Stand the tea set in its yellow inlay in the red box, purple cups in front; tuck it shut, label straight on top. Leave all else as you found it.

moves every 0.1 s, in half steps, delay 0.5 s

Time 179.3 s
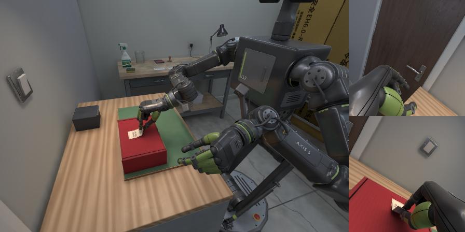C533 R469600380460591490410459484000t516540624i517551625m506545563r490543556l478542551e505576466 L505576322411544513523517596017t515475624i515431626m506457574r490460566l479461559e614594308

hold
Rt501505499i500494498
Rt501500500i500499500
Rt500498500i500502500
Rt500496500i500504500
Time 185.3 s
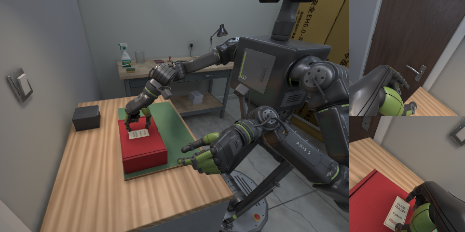C533 R465599379498600499406497467033t515514625i515580626m506543575r490540566l478539560e503570463 L505576322411544513523517596017t515475624i515431626m506457574r490460566l479461559e614594308

R520472559492490515500
R513482536494494511500
R508492517
hold
hold
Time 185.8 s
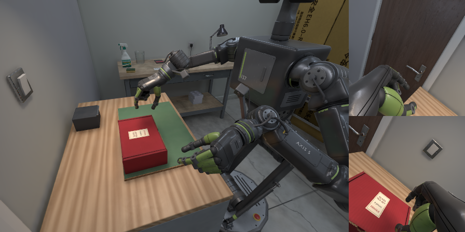C533 R472583397475596488412472461034t515513624i515580626m506543575r490540566l478539560e502569485 L505576322411544513523517596017t515475624i515431626m506457574r490460566l479461559e614594308

hold
hold
hold
hold
hold
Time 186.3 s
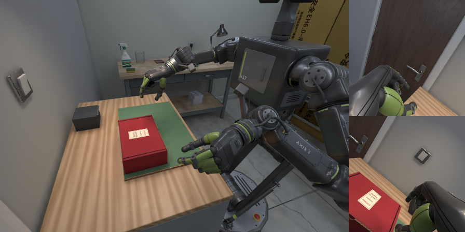C533 R474579406467593483417463458034t515513624i515580626m506543575r490540566l478539560e505569497 L505576322411544513523517596017t515475624i515431626m506457574r490460566l479461559e614594308

hold
hold
hold
hold
hold
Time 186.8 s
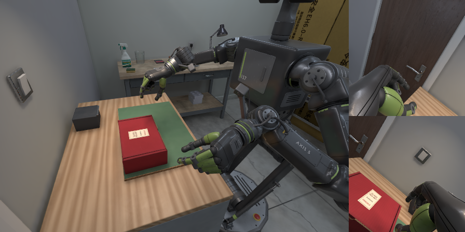C533 R474579406467593483417463458034t515513624i515580626m506543575r490540566l478539560e505569497 L505576322411544513523517596017t515475624i515431626m506457574r490460566l479461559e614594308

hold
hold
hold
hold
hold
